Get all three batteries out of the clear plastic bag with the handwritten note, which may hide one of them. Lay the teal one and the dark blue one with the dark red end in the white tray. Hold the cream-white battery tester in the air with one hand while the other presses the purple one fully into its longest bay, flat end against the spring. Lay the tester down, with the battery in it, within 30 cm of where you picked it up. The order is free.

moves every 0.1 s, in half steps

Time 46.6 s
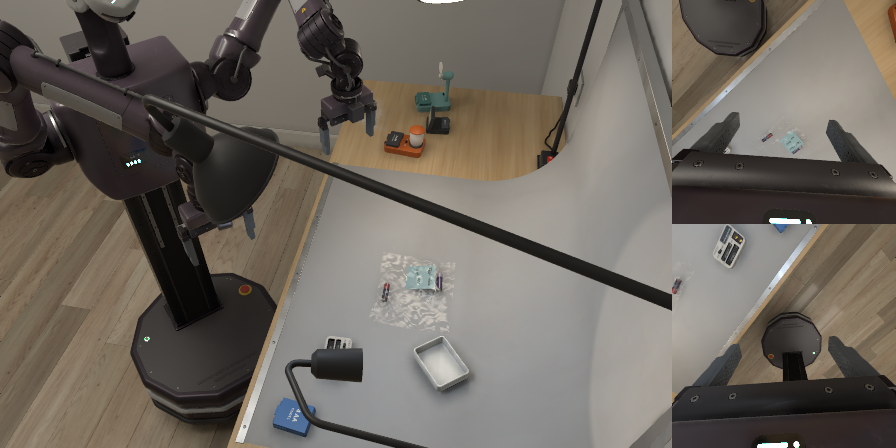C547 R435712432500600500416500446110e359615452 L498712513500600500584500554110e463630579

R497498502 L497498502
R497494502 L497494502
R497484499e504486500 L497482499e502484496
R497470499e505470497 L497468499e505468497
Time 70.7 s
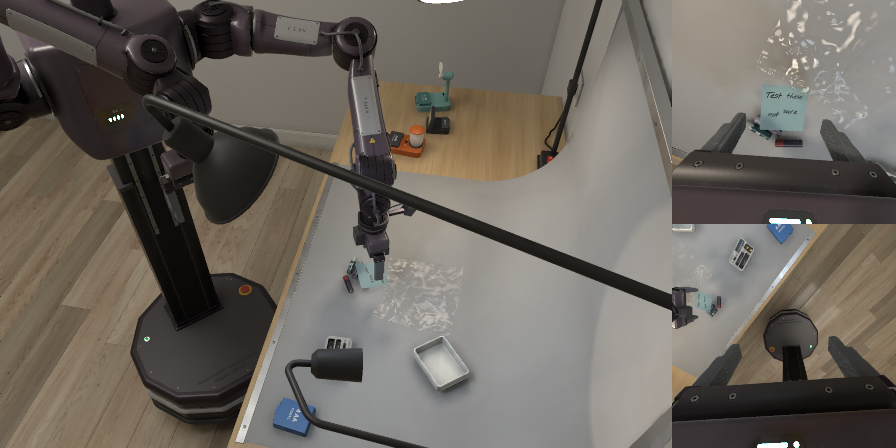C547 R435682432500600501416500446110e358585452 L510773472500600500522500403095e501659532

L497522499
L497534502e496514474
L496542500
L496538500
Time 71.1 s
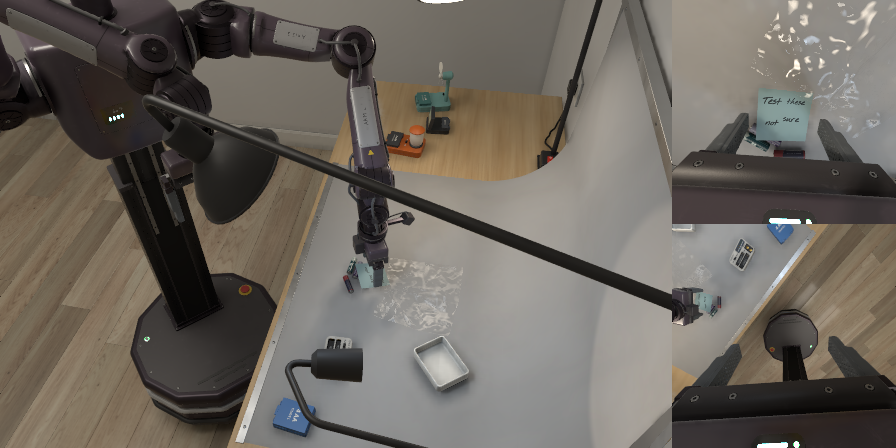C547 R435682432500600500416500446110e359585452 L510782472500600500522500403088e500662528

L498530501
L498522501
L496518500
hold
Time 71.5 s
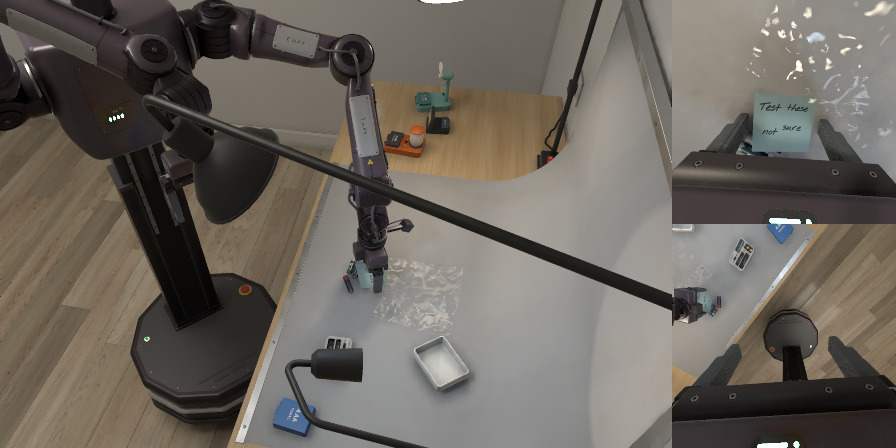C547 R435682432500600500416500446110e359585452 L510787472500600500522500403087e499666526

L498500501
L498500501500500500469
hold
hold
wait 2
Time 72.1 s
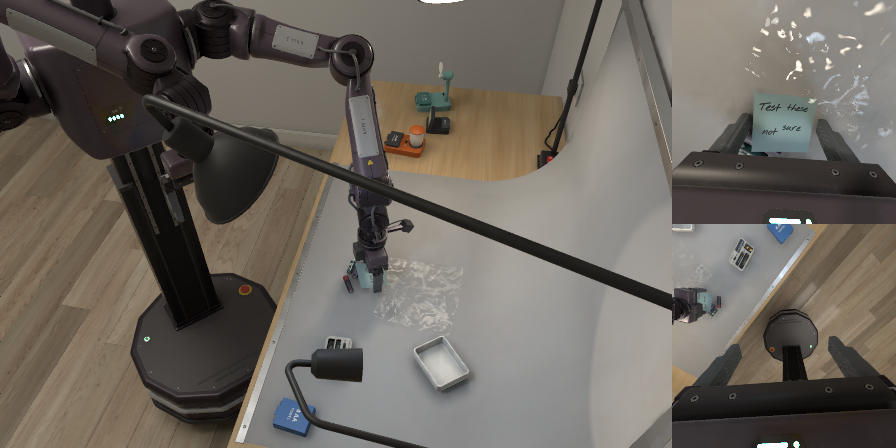C547 R435682432500600501416500446110e359585452 L510787472500600500523500403076e499666526

hold
hold
hold
hold
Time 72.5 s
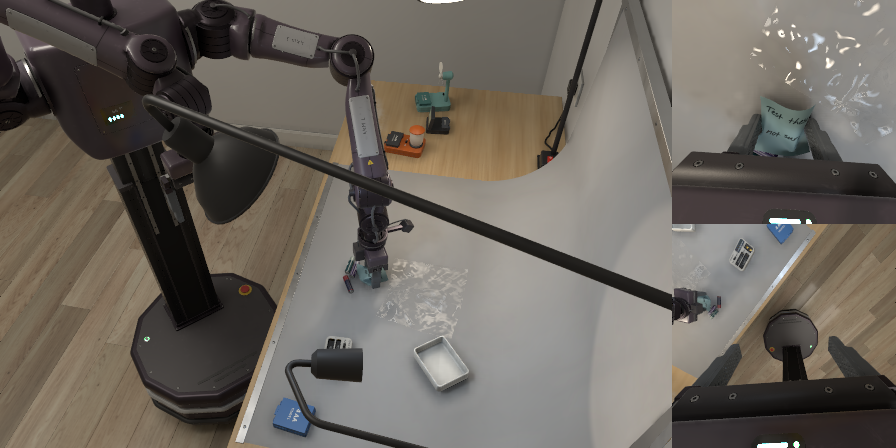C547 R435682432500600500416500446110e359585452 L510787472500600500523500403056e499666526

hold
hold
hold
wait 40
L498488501
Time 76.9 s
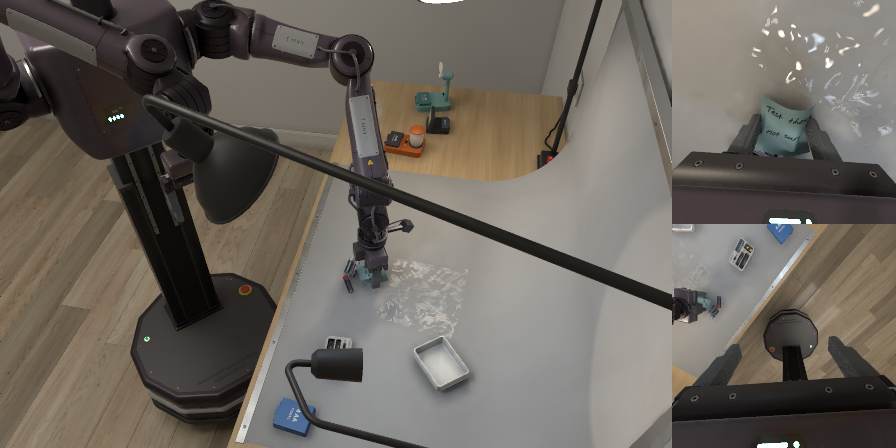C547 R435682432500600500416500446110e359585452 L510787472500600500523500403056e499666526

L498472501
L497448499
L498430501
L503420501
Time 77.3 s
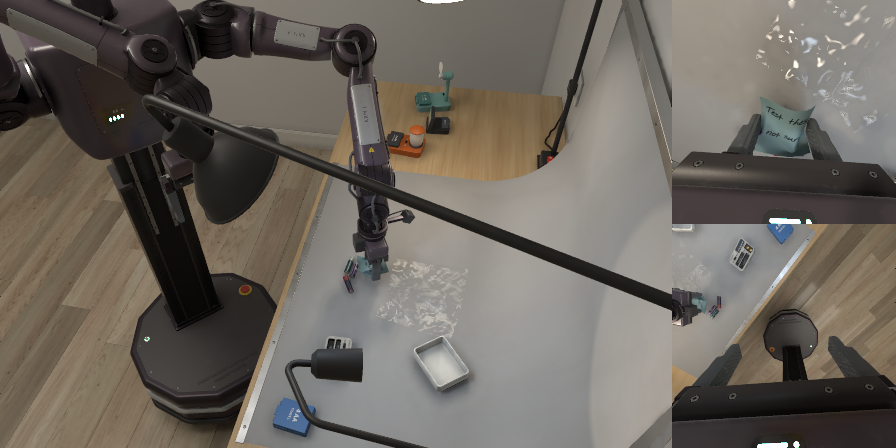C547 R435682432500600501416500446110e358585452 L510777472500600500522500403057e501661530

L509420499500504500500
L533438497500514500500
L561458494500526500500e501478483
L582482493503534501500
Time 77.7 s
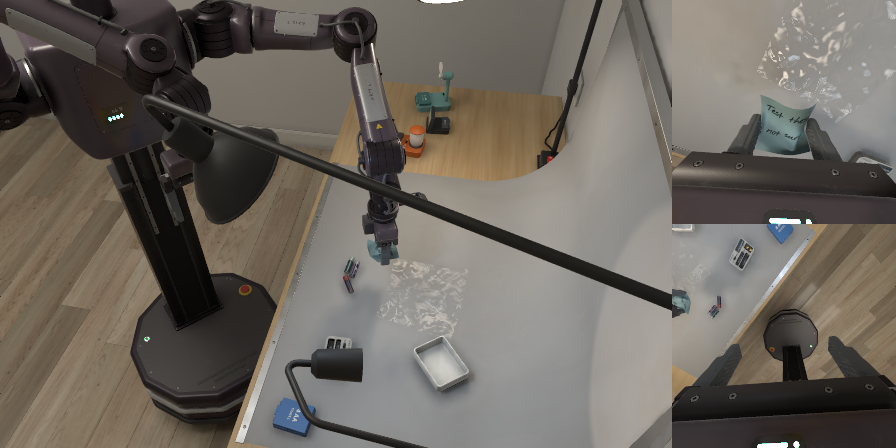C547 R435682432500600500416500446110e359585452 L518763472500600500512500401057e502654533

L589498489502538499500
L576512491500536500500
L561518494499532498500
L540528497499518498500
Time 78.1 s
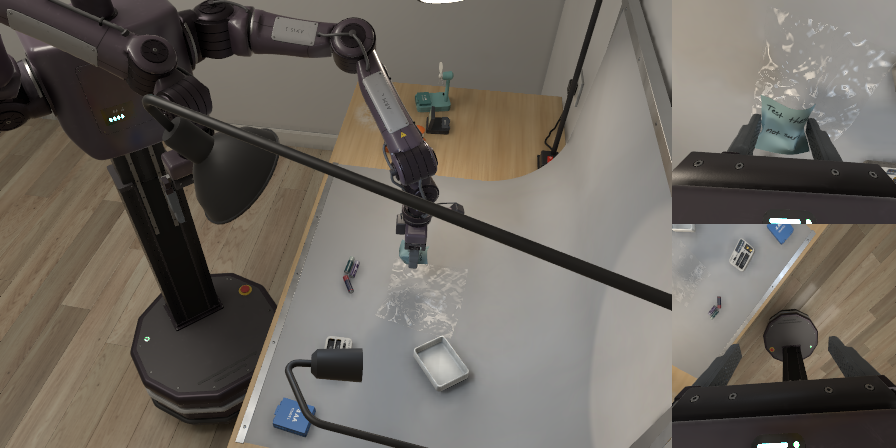C547 R436682432500600501416500446110e358585452 L536766470500600500485500401057e500656523

L521538499
L507546500
L501548502
L497548502
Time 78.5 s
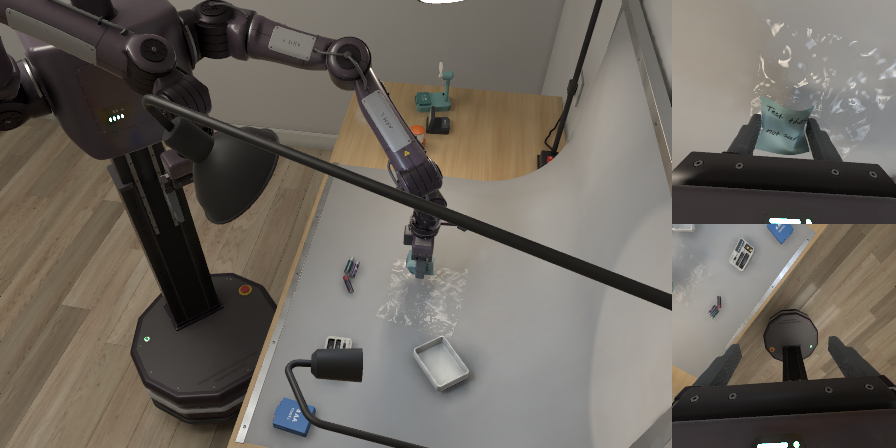C547 R435682432500600500416500446110e358585452 L539776469500600500483500401057e498663517

L497544502
L496536500
L497526502500500500538
L497512502
